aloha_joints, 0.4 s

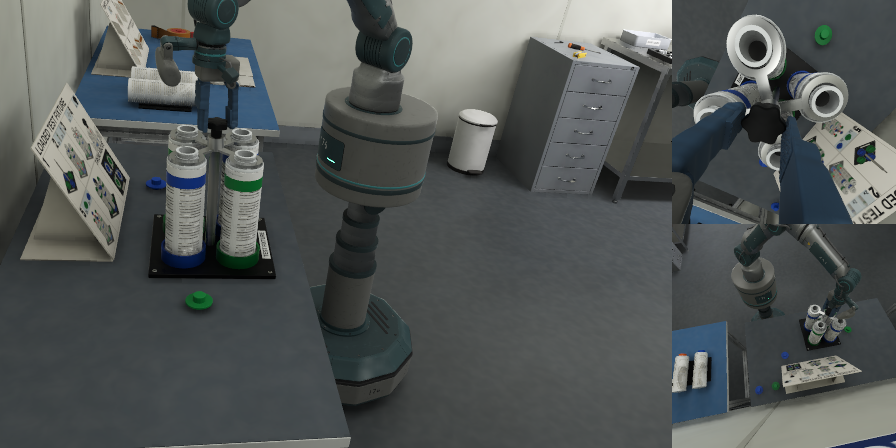R joints -23 42 74 0 63 113, 639 263 1073, 1 0 -100, 100 1 1, 48. Torso joints 254. Base. Camera 1080 1515 1584, -48 -74 -48, -87 47 15
[-0.410, 0.732, 1.299, -0.004, 1.093, 1.971, 0.53, 0.254, 0.000, 0.000, 0.000]

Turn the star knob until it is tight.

[-0.410, 0.724, 1.313, -0.007, 1.090, 2.136, 0.42, 0.254, 0.000, 0.000, 0.000]
